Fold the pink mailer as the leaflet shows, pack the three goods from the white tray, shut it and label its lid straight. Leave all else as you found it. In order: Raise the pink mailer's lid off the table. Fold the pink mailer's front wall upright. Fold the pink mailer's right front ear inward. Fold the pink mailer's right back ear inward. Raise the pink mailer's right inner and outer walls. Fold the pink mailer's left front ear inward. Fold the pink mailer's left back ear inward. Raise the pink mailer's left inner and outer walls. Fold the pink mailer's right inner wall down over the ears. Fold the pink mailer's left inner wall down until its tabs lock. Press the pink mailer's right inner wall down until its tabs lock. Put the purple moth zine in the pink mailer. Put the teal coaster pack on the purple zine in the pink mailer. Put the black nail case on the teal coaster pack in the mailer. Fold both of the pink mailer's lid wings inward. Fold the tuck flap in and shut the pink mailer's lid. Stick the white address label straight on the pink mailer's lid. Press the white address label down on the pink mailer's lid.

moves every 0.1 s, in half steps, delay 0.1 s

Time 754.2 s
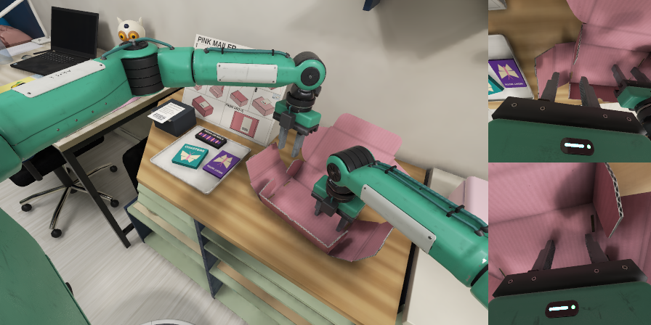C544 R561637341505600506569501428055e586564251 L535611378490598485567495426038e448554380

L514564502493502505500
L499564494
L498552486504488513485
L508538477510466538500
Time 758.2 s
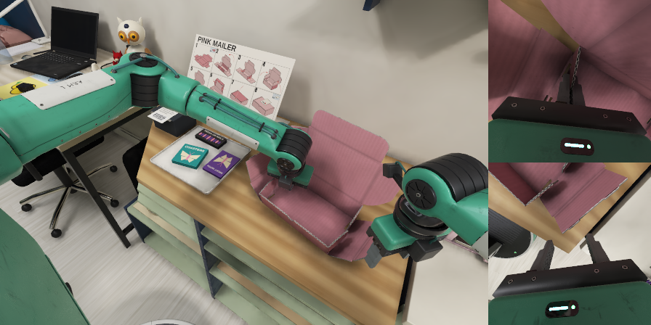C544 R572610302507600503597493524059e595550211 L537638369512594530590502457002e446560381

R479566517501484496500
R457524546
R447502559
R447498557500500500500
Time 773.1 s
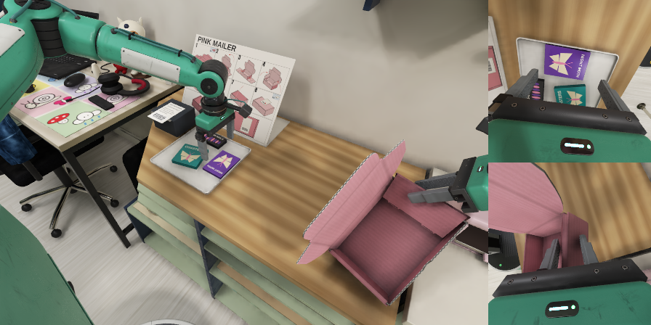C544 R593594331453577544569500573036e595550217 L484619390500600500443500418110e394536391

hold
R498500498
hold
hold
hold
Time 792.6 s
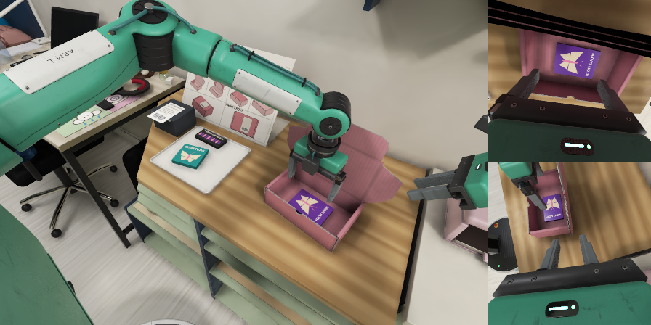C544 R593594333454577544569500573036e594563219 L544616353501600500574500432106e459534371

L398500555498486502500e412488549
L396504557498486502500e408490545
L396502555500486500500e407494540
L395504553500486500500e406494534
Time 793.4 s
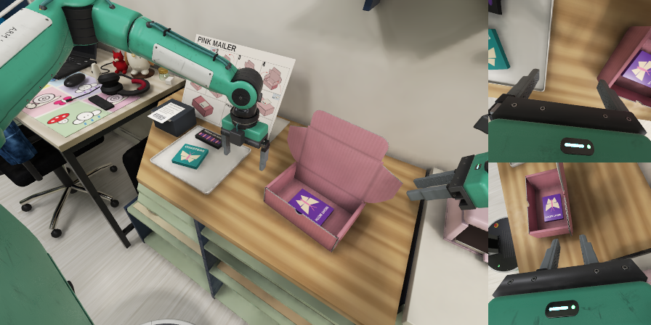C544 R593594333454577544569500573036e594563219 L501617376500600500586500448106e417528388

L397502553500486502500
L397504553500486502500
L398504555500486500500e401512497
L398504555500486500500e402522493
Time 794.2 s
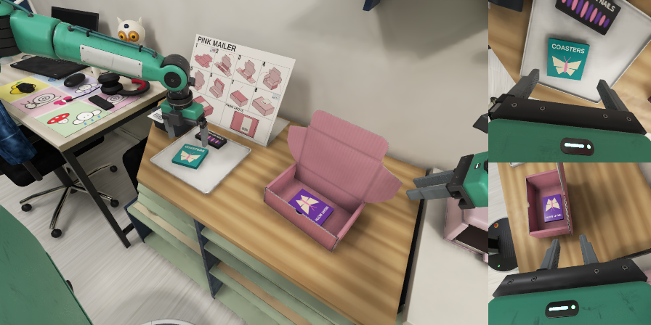C544 R593594333454577544569500573036e594563219 L458619399500600500594500466106e372535387

hold
hold
hold
hold
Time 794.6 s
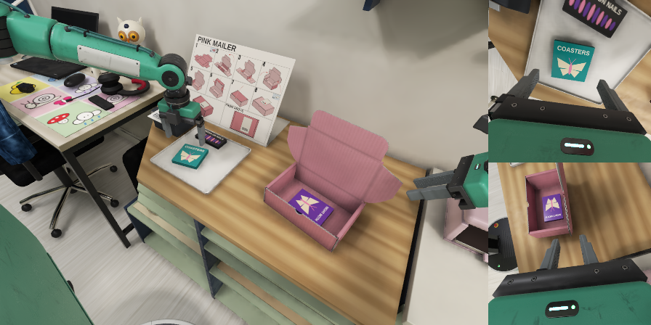C544 R593594333454577544569500573036e594563219 L457619400500600500594500467106e369535387

L500548502
L503596505
L501598504
L500566500502500498460
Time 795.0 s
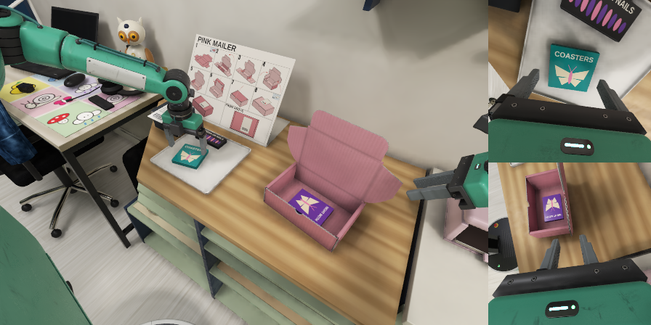C544 R593594333454577544569500573036e594563219 L458632400499600499594500466106e372539388

L498530498502500498460
L499508496500500498460
L500500498500500498460
L500500500500500500490
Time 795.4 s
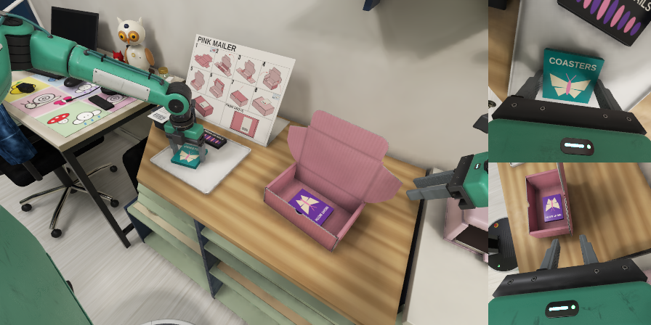C544 R593594333454577544569500573036e594563219 L457638400500600500594500466089e374543389

L500500500500500500490
L498500498500500498490
L498500498
hold
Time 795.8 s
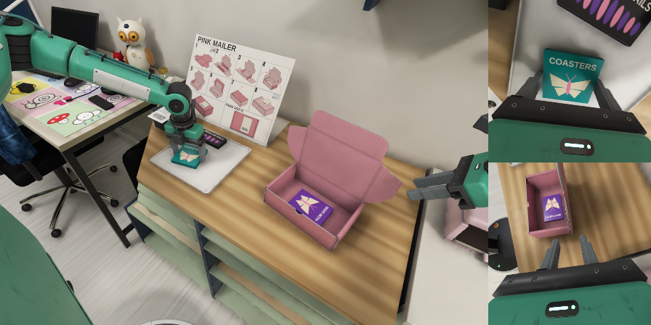C544 R593594333454577544569500573036e594563219 L457638400500600500594500466089e374543389

hold
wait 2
L509454491
L527416484500504500500
L556420466500510500500
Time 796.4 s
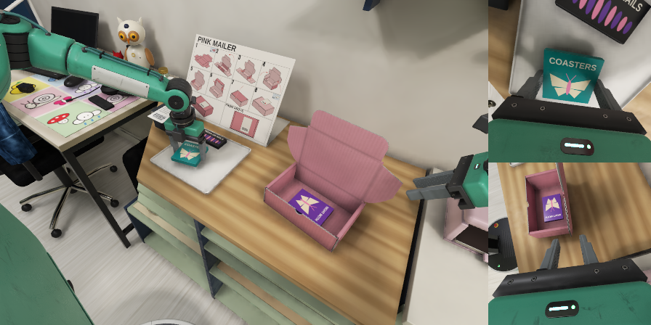C544 R593594333454577544569500573036e594563219 L459632400501600500594499466089e373542389

L585452450500514500500e583470513
L600470442500516500500
L602472443500516500500
L600474442500516500500
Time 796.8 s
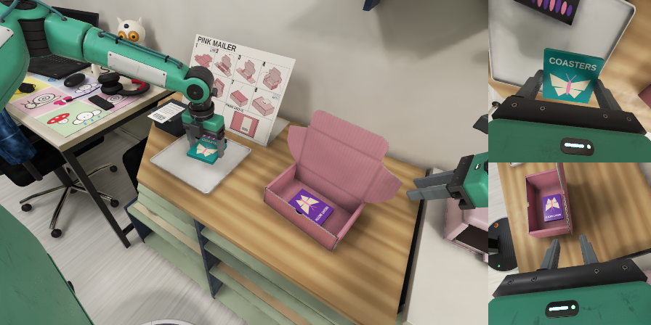C544 R593594333454577544569500573036e594563219 L478622390500600500590500456089e387536391

L598476442500516500500e608488498
L600478440500516500500e610488493
L602482443500514498500e609494486
L600488442500514498500e606502482
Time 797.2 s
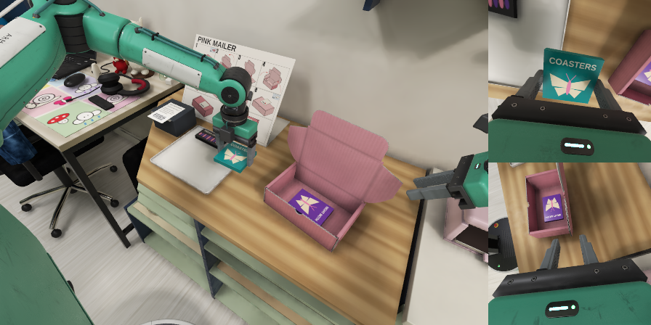C544 R593594333454577544569500573036e594563219 L500618377499600500584501446089e409533391

L600492442500512498500e607506476
L600496442500512498500e608510470
L600500442500512498500e607516464
L602502443500512498500e608518456
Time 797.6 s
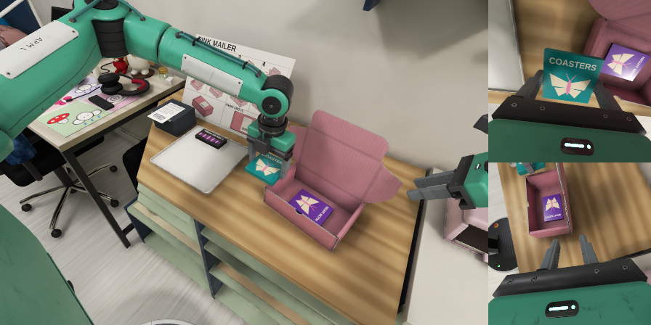C544 R593594333454577544569500573036e594563219 L522617365500600500579500438089e432533386

L600502442500510500500e605520449
L600502442500510498500e602524445
L593502446500510498500e590524443
L555502468
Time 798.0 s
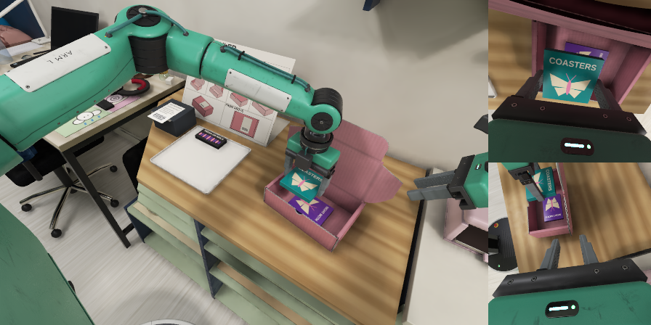C544 R593594333454577544569500573036e594563219 L544618353499600500574500432089e454537375

L518498489500502498500
hold
hold
hold
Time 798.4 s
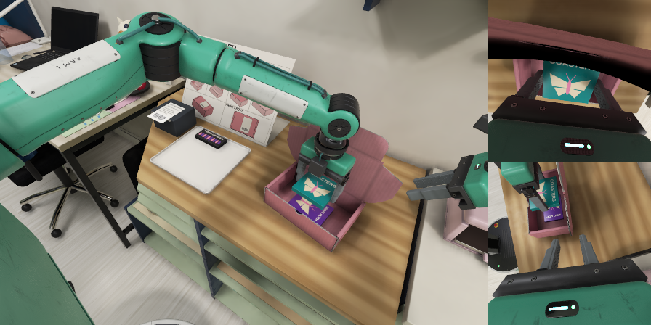C544 R593594333454577544569500573036e594563219 L549618350500600500572500431089e461539371

hold
L501548504
L503594507
L501594504e518558491
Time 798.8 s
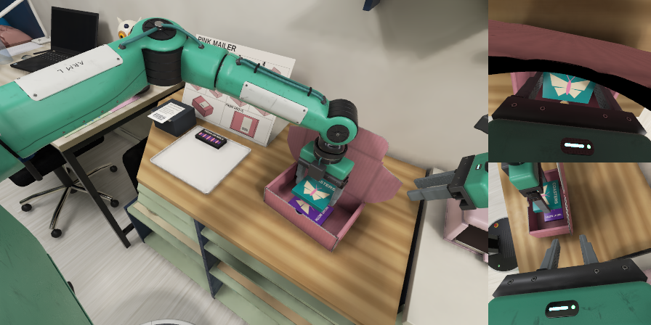C544 R593594333454577544569500573036e594563219 L550625351500600500572500431089e462541370

L498558502e513534492
L496524499e507516495
hold
hold
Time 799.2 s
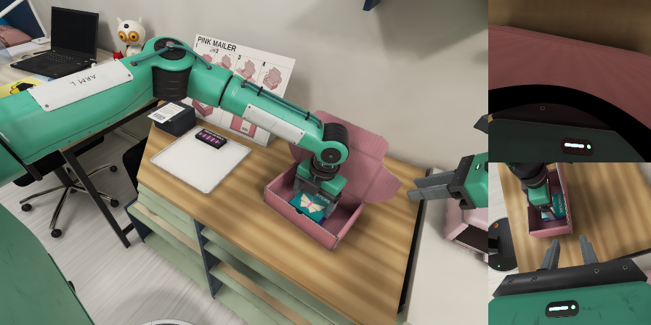C544 R593594333454577544569500573036e594563219 L550636351500600500572500431089e464549369

hold
L498500500500500500513
hold
hold
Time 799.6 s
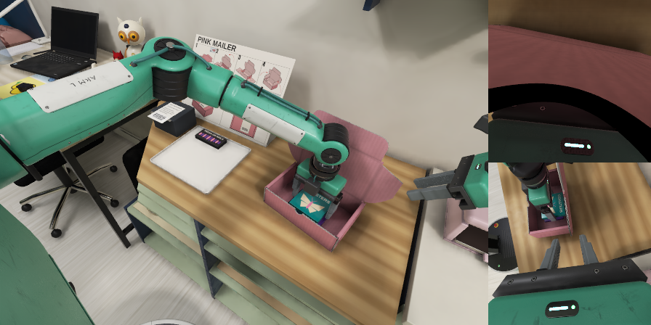C544 R593594333454577544569500573036e594564219 L550636351500600500572500431097e464549369

hold
L498490500
L498450500
L493408503500502500460
L477400519500510500460e471446518
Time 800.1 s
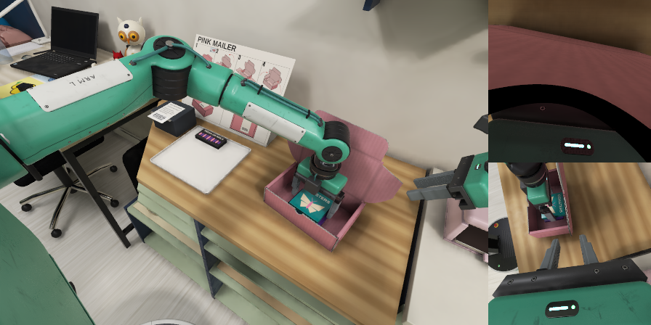C544 R593594333454577544569500573036e594564219 L550635351500600500572500431102e463547369

L458418536500522500460e457456528
L437454557500532500460e437476541
L422488571500540500460e424494547
L415504580500544500460e420504546
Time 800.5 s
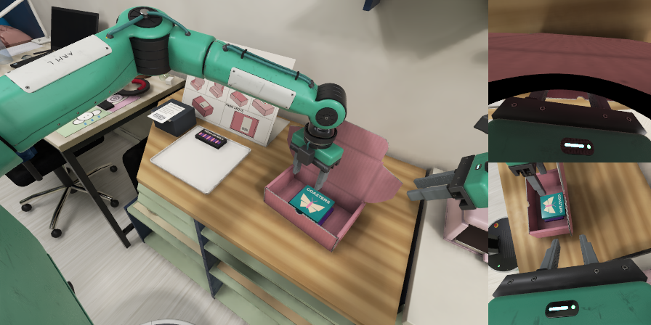C544 R593594333454577544569500573036e594563219 L544616357500600501564500423062e453537376

L413506580500544500460e414508544
L413504578500544500500e417510538
L415504578500544502466e418512532
L415506578500544502500e421512526
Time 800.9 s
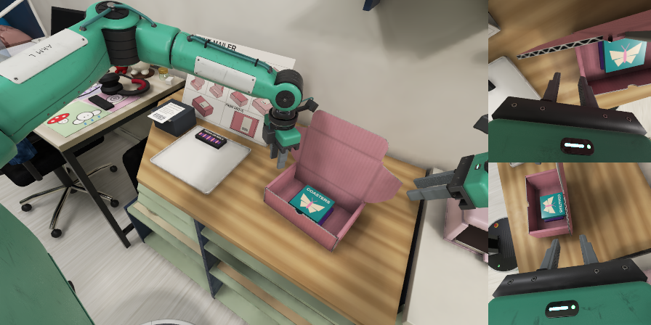C544 R593594333454577544569500573036e594563219 L524617376501600500532500405023e434537386

L415506580500544500500e420508522
L415504578500544500500e420510518
L415504578502544500500e423514514
L415506578502546500500e430508509
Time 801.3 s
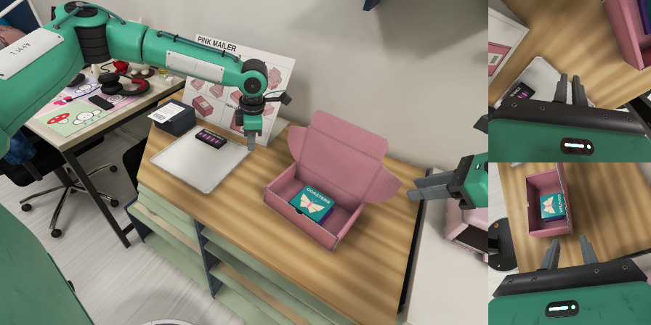C544 R593594333454577544569500573036e594563219 L506618393500600500500500400009e415539391

L413506580500546500500
L415504580500544500500
L415504578500544500500
L417504578502544500500e444506497
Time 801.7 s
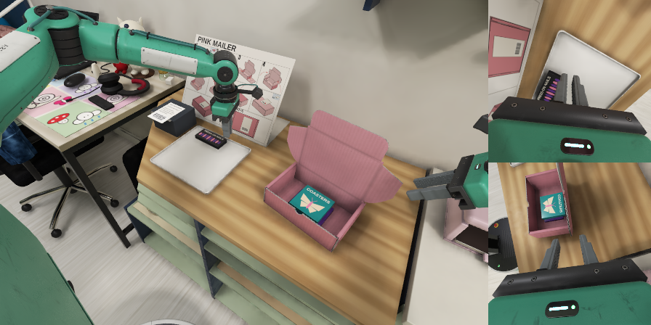C544 R593594333454577544569500573036e594563219 L490620408500600500471500404009e398542392

L422504571502542500500
L451500543502526500500
L482500513
hold
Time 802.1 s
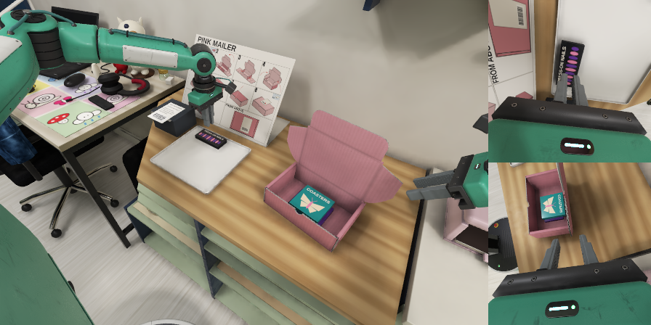C544 R593594333454577544569500573036e594564219 L472621424500600500442500418009e387543392

hold
L500498498500500500500
hold
L500520502
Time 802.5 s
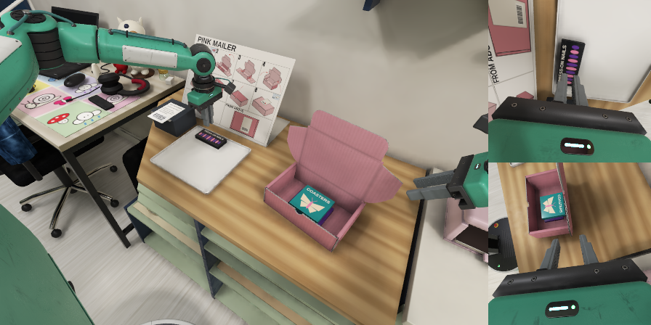C544 R593594333454577544569500573036e594563219 L472621424500600500442500419009e387543392

L499562504
L499580506
L500566502e522526503
L497534493500500500500
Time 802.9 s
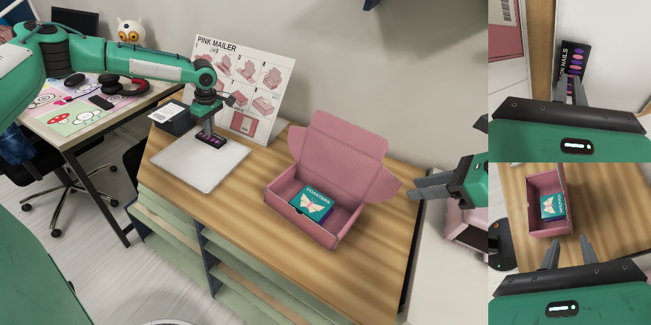C544 R593594333454577544569500573036e594564219 L472634425500600500442500419009e389548392

L489512482
L481508477
L479508477
L483504481
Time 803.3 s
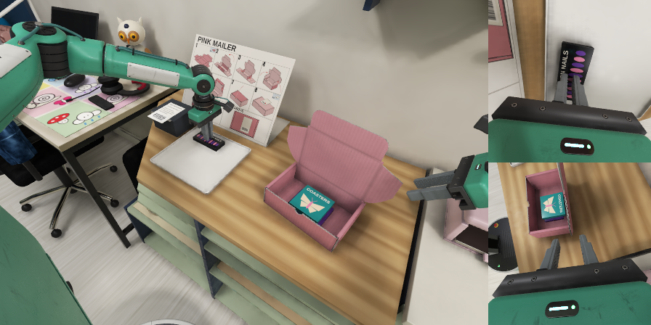C544 R593594333454577544569499573036e594563219 L471635423500600500442500419009e388549392

L490494488
L495478495500500500540
L499456496500500500540
L499456496500500500540
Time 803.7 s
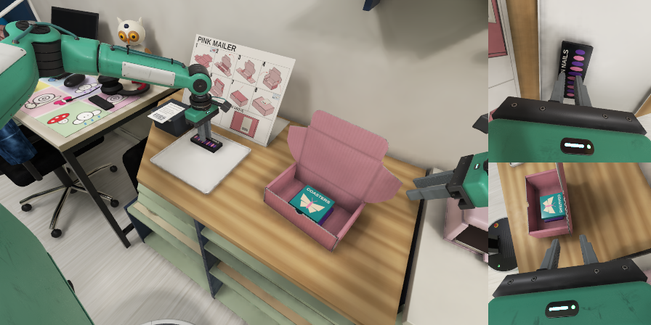C544 R593594333454577544569500573036e594563219 L469633420500600500442500419028e385548392

L498474498500500500526
hold
hold
hold
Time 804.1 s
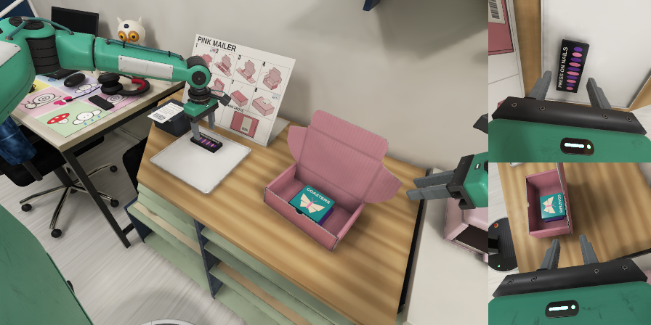C544 R593594333454577544569500573036e594563219 L469628420500600500442500419065e384546391

hold
hold
L498522500
L496544499e512514502
L496548497
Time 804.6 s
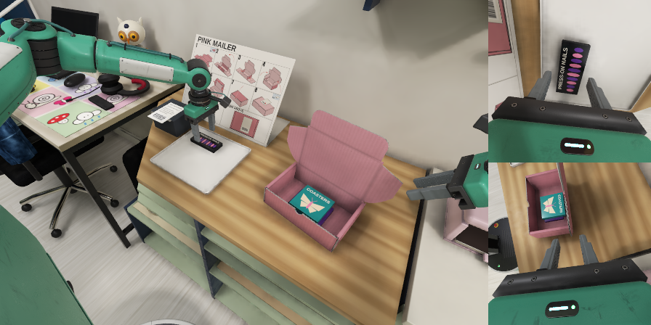C544 R593594333454577544569500573036e594563219 L469632420499600500442500419065e385547392

L500534498
L500518498
hold
hold
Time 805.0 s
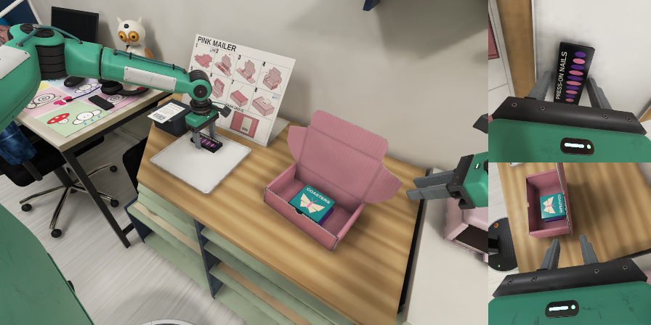C544 R593594333454577544569500573036e594563219 L469638420500600500442500419065e386550392

L498498498500500500460
L498498498500500500460
L498498498500500500460
L500498500500500500490
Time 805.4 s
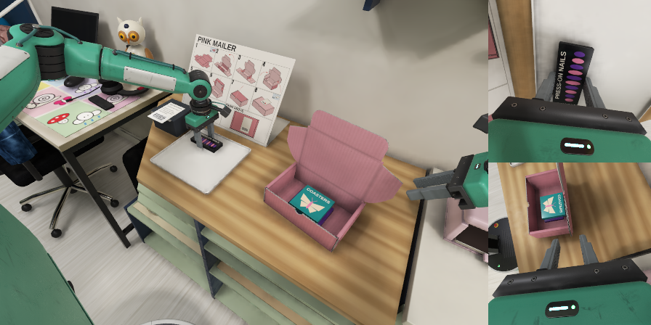C544 R593594333454577544569500573036e594563219 L469638420500600500442500419049e386550392

L500498500500500500490
L498498498500500498490
L498498498
L498498498500500500500
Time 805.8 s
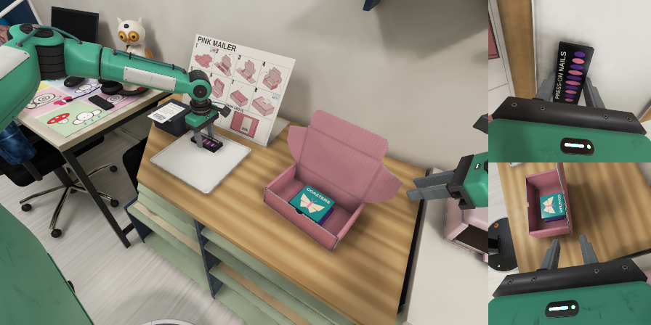C544 R593594333454577544569500573036e594563219 L469638420500600500442500419049e386550392

hold
hold
hold
hold
L509452491500494500500
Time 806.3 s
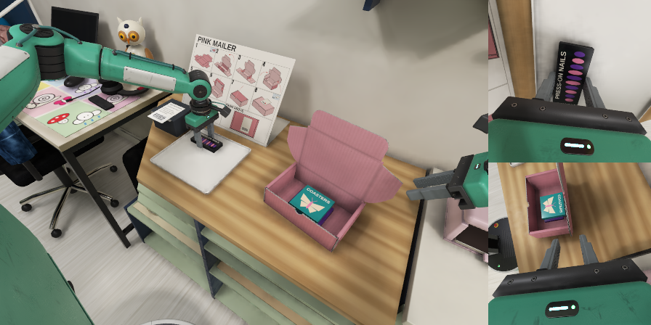C544 R593594333454577544569500573036e594563219 L469638420500600500442500419049e386550392

L524414477500486500500e506462499
L552420453500470500500
L575454433500454500500
L589470423500446500500e576482504
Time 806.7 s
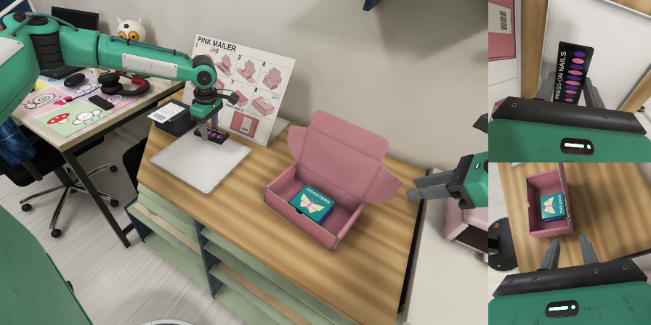C544 R593594333454577544569499573036e594563219 L477625413500600500456500410049e388544392

L589474423498446500500e583480501
L587474422498446500500
L587476422500446500500
L587480420500448500500
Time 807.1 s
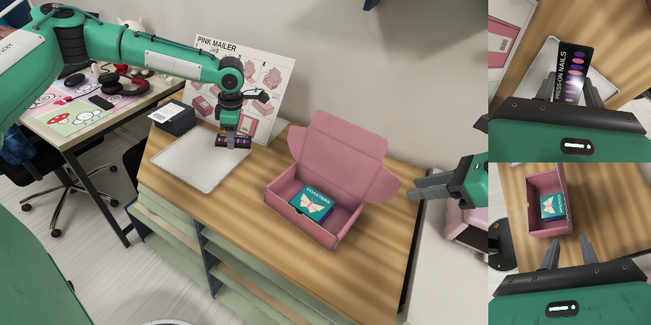C544 R593594333454577544569500573036e594563219 L494620399500600500490500401049e404540392

L587484420500452500500e594490484
L587488420500454500500e596490478
L591490421500456498500e601496473
L589496421498458498500e598500468
